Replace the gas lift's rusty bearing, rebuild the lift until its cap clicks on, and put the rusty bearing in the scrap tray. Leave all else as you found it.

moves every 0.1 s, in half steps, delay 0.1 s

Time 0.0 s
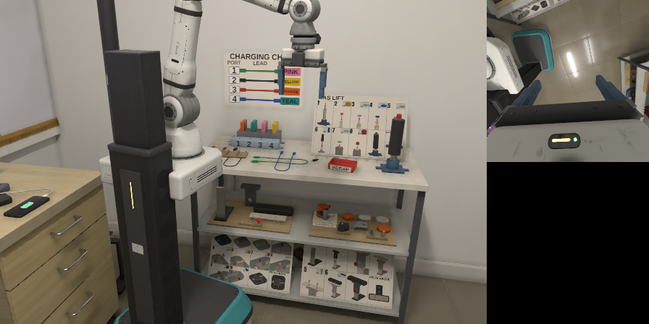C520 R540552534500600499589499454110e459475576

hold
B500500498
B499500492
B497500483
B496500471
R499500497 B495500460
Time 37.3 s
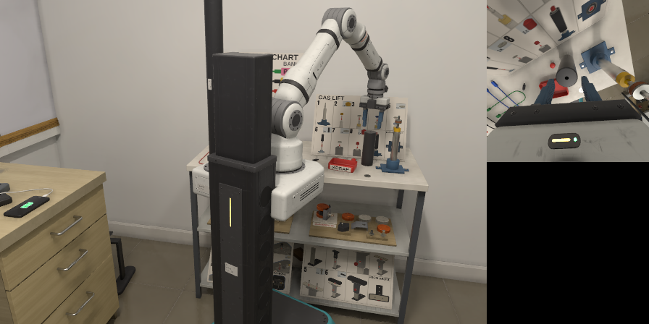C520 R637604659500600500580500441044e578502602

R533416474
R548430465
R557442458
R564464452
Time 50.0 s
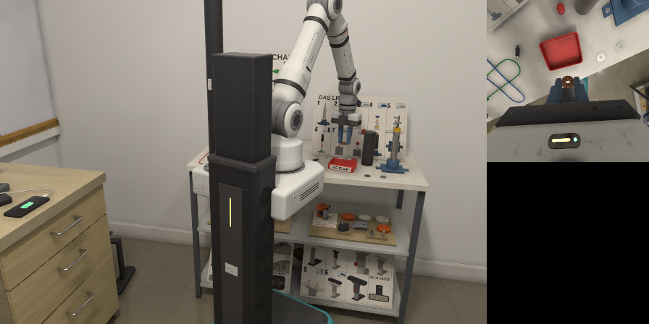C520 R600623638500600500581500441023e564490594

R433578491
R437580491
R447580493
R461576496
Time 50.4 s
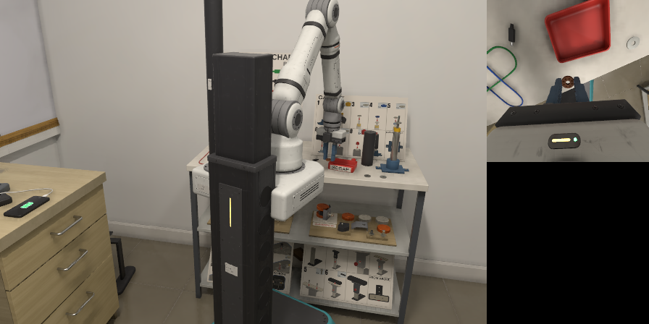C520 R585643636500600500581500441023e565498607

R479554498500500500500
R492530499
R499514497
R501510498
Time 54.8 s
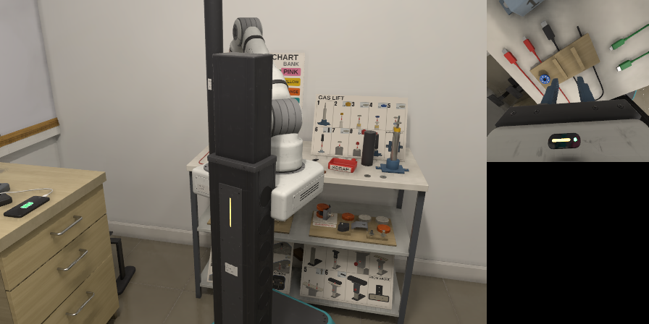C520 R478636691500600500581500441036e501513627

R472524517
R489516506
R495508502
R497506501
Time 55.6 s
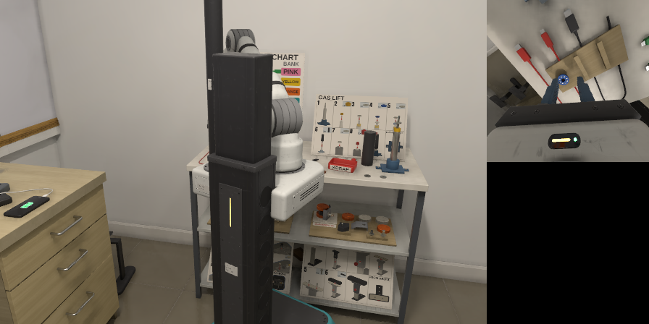C520 R469642695500600500581500441036e495521631

hold
R490510503
R481520505
R483524504
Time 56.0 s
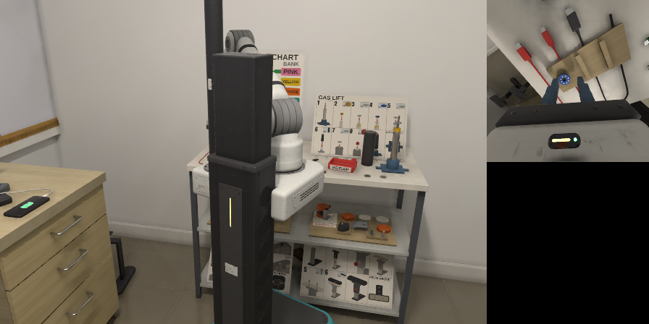C520 R467644696500600500581500441036e494524632

R496520500
R500510500
R500504500
R500502500
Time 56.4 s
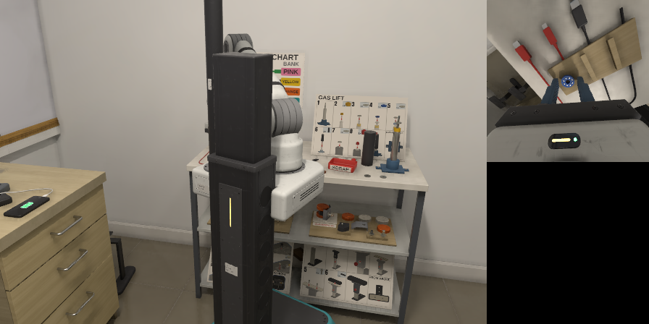C520 R466647696500600500581500441036e493526633

hold
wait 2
R500498500500500500464
hold
R500500500
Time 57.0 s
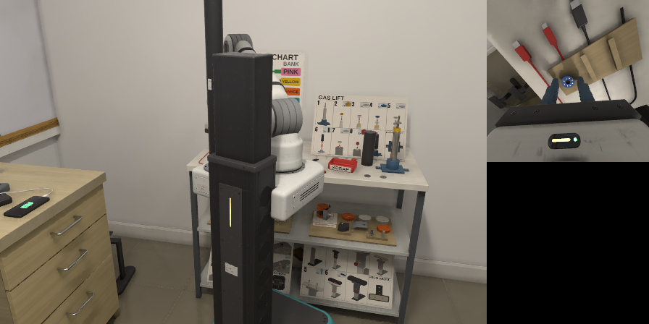C520 R466647696500600500581500441033e493526633

hold
hold
hold
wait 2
R500488500
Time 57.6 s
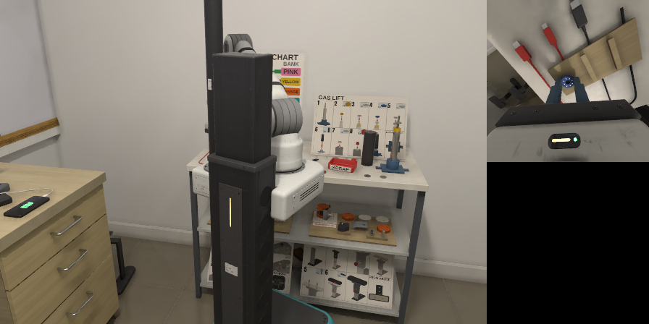C520 R466647696500600500581500441023e493526633

R503474499
R522458493
R546450487
R569446482
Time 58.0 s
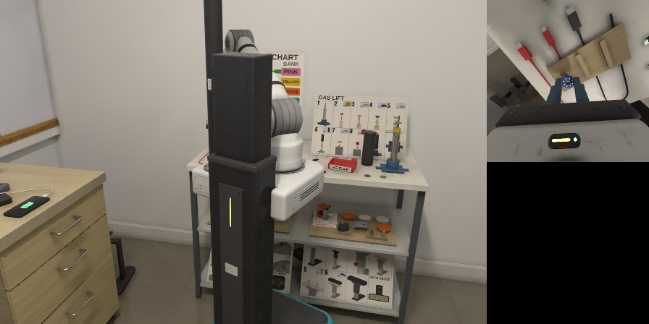C520 R471639695500600500581500441023e497519630

R587446475
R596448473
R601452472
R601456472
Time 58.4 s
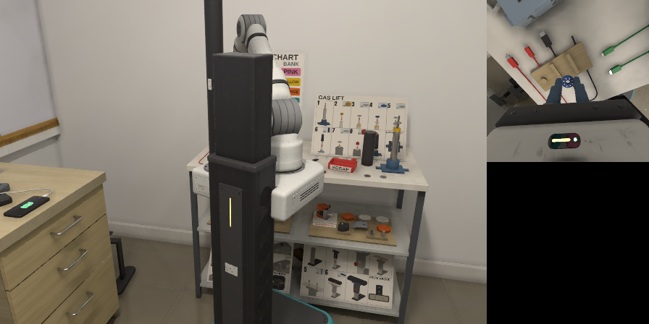C520 R491628689500600500581501441023e509506624

R601458472
R601458472
R603460473
R603460473
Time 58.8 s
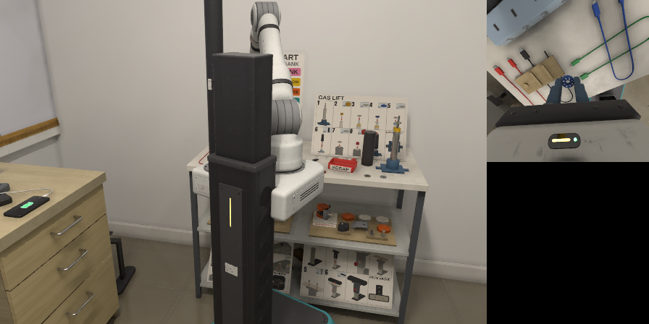C520 R513619683500600500581500441023e521497616

R603462471
R603462471
R603464473
R603466473
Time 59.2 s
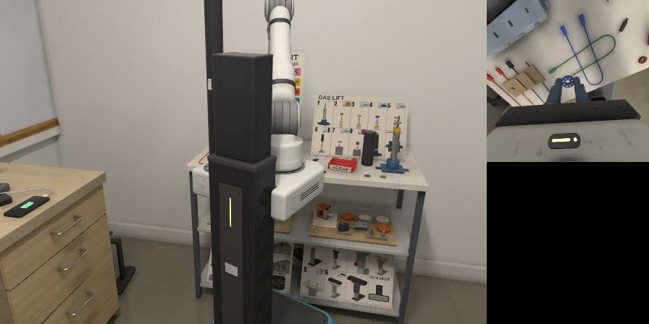C520 R536611677500600500581500441023e531491608

R603466471
R603466471500500500500
R603466471
R603468471
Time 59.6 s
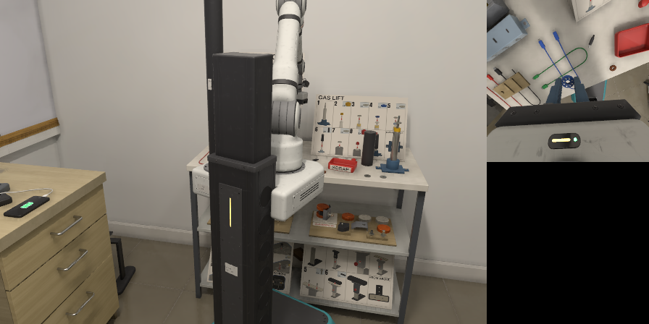C520 R558604671499600500581501441023e540487601

R603468471
R605470472
R605470472
R604470474
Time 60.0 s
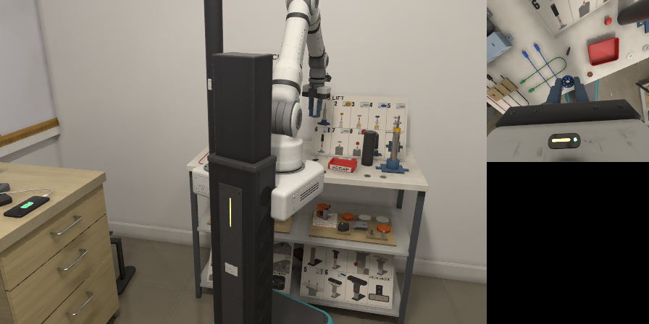C520 R581597665499600500581501441023e548486596

R605472472
R605474472
R607474473
R607476473
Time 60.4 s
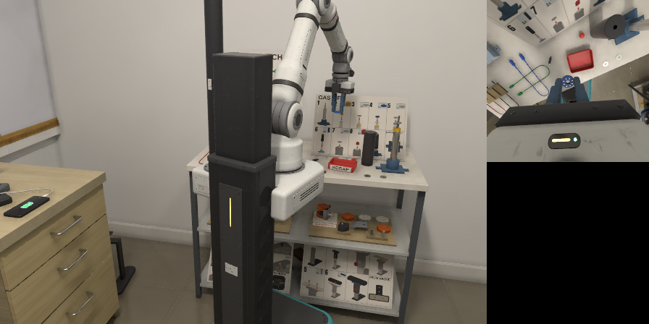C520 R603591658499600500581500441023e557487593

R606478470
R606480470
R608480471
R608482471
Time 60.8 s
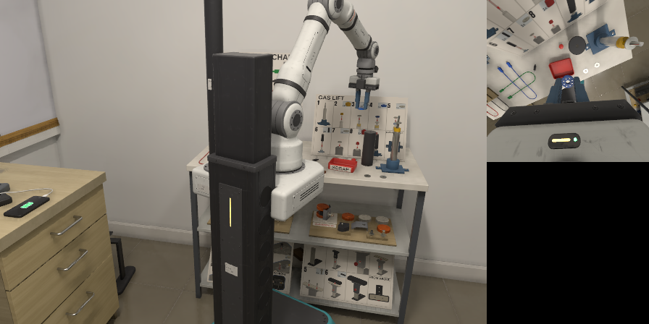C520 R624587653500600500581500441023e565489592

R608488471
R608496471
R603504473
R581518478
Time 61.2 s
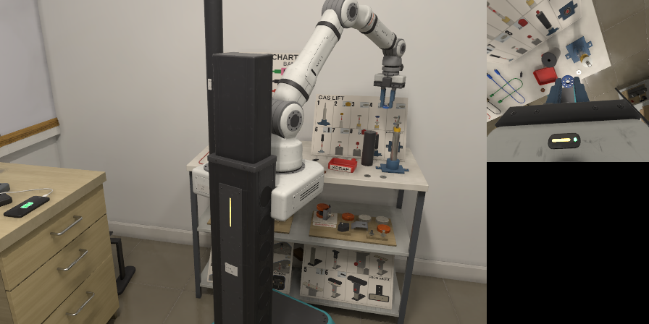C520 R647585646499600500581500441023e577496592

R555530485
R529526492
R510516497
hold
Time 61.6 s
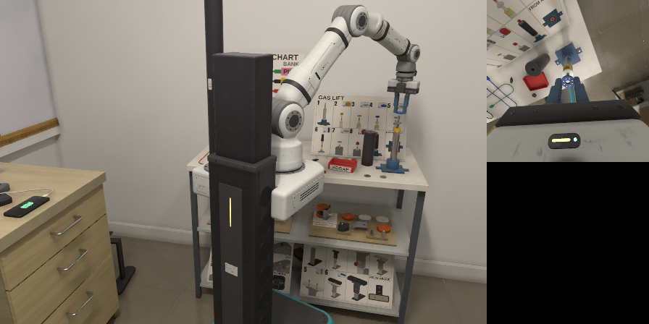C520 R658591644500600499581500441023e586503593

R498502499
hold
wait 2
R500502500
R500504500
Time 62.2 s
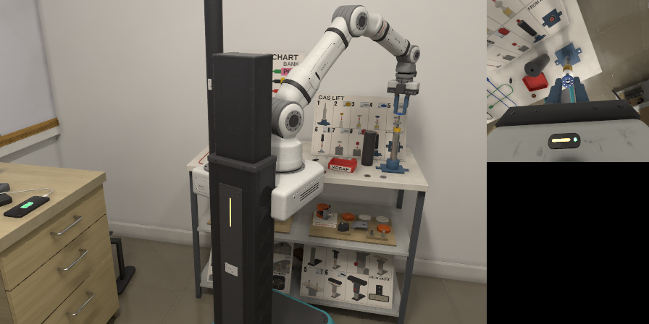C520 R657591644500600500581500441023e586503593

R498506499
R498508499
R498508499
R500508500
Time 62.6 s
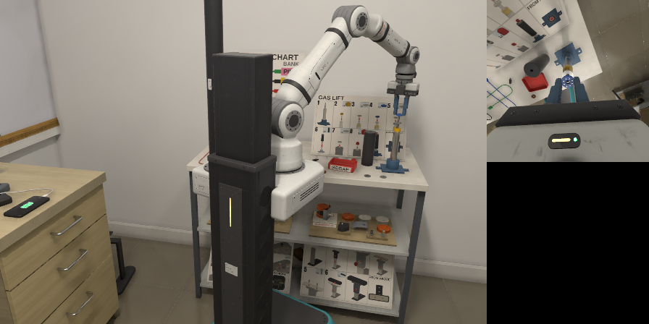C520 R657592644500600500580500441023e586503593

R500510500
R500510500
R500510500
R500508500
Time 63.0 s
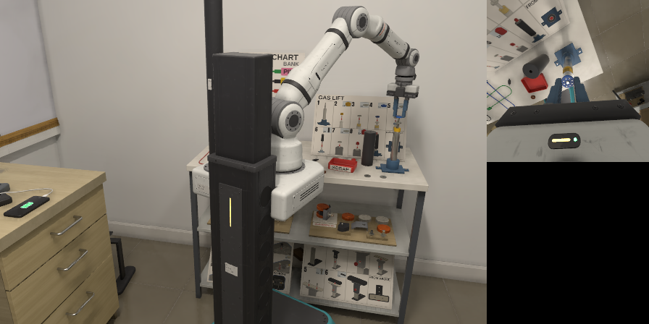C520 R657595644500600500581500441023e587504594

R500508500
R500510500
R500510500
R500508500
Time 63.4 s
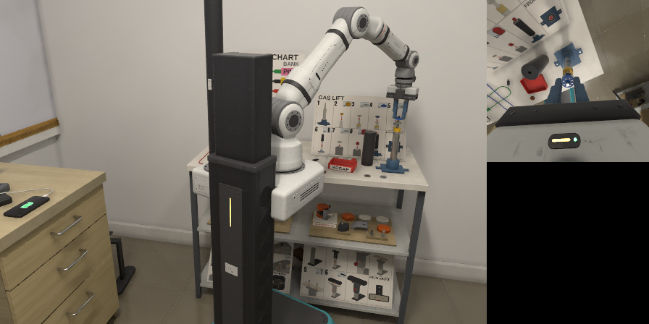C520 R657597644500600500581500441023e587504594

R500508500
R500510500
hold
R500502500
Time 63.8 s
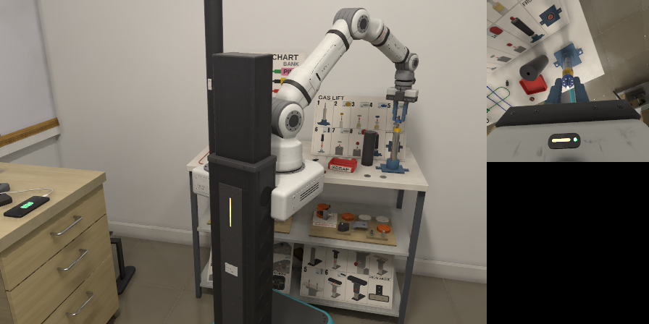C520 R657599644500600499581500441023e587505594

hold
hold
R500500500502500501514
R500500500502500501513
hold
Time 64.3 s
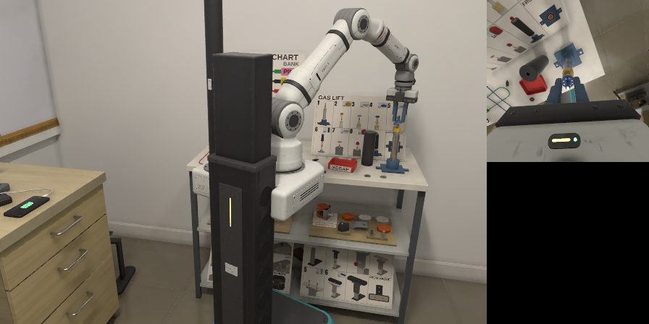C520 R657599644500600500581501441023e588505594

hold
hold
hold
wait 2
R500468500
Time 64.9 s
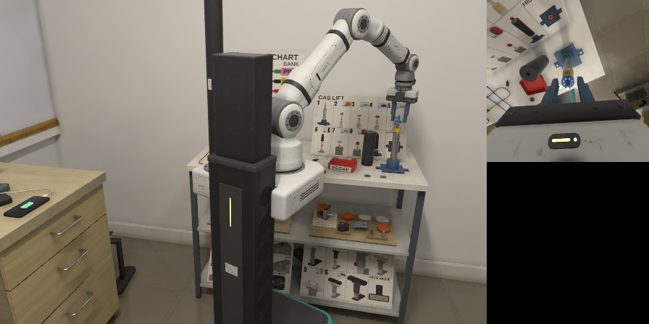C520 R657599644500600500581501441036e588505594

R499440497
R493432491
R486450482
R475486469
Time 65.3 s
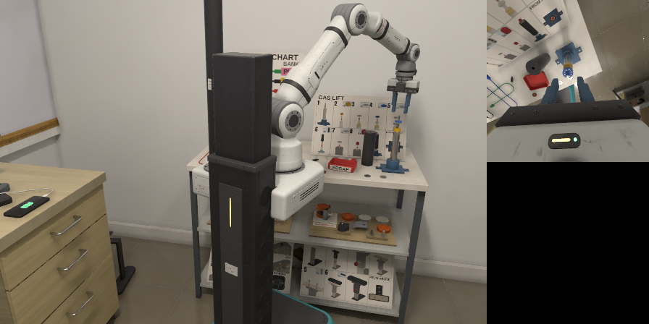C520 R656587642500600500580500441036e584500591

R467524457
R463558451
R465580452
R469592458
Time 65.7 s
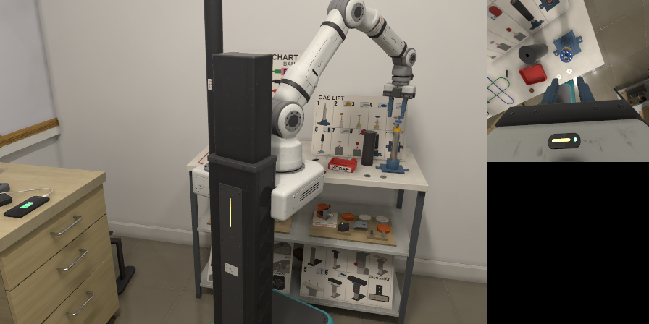C520 R649595633500600500581501441036e581496587

R471594463
R475598469
R478600472
R483602478
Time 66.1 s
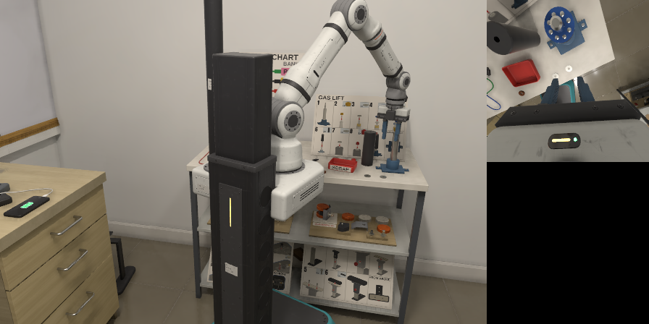C520 R644616626499600500581501441036e583498587

R486602482
R491600486
R493592491
R497566497
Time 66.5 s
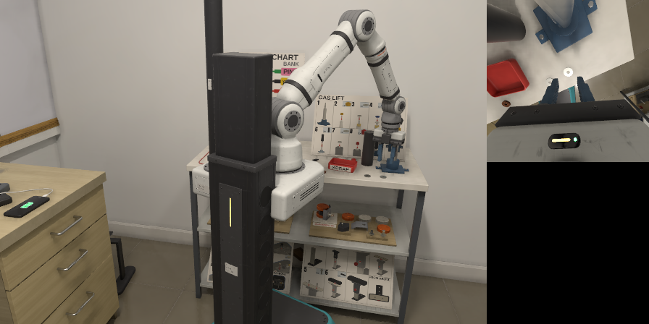C520 R641641622499600500581501441036e593509592

R499538497
R499518497
R498510499
R500506500
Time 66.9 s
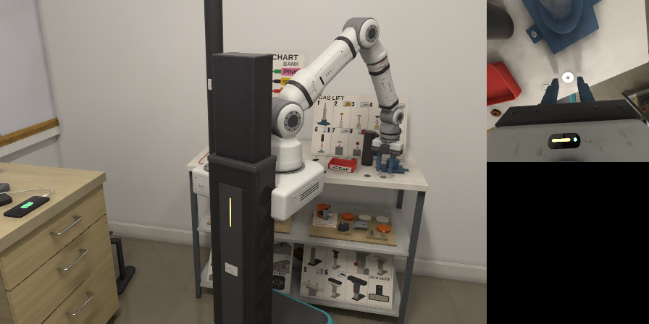C520 R641646622499600500581501441036e595512594

hold
hold
R500500500
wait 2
R500514500
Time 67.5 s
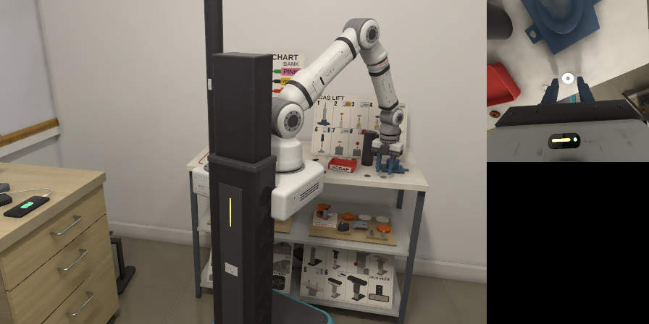C520 R641647622499600500581501441036e596513594

R500526500
R500524500
R500512500
R498506499
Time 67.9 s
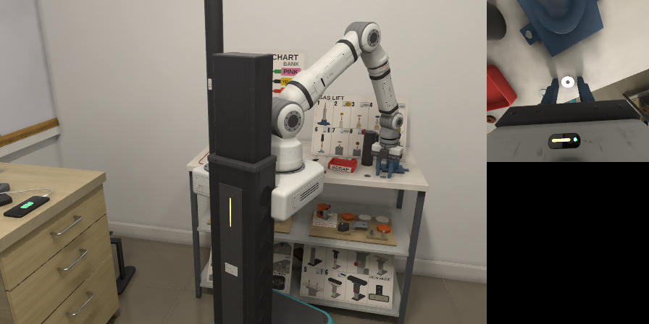C520 R641651622499600500581501441036e598516595

hold
hold
R500500500498500499464
hold
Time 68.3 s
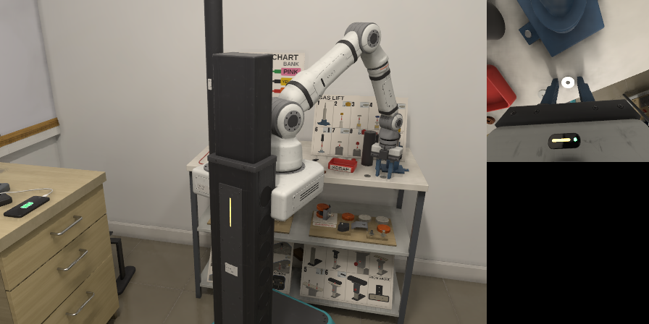C520 R641652622500600500581500441036e598516595

R500500500500500500500
hold
hold
hold
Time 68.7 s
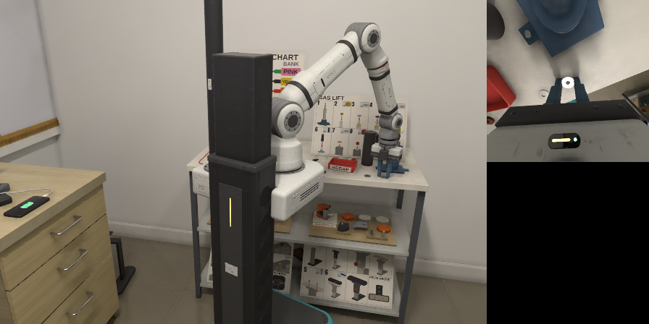C520 R641652622500600500581500441023e598516595

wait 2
R500488500
R500474500
R500446500
R501422503
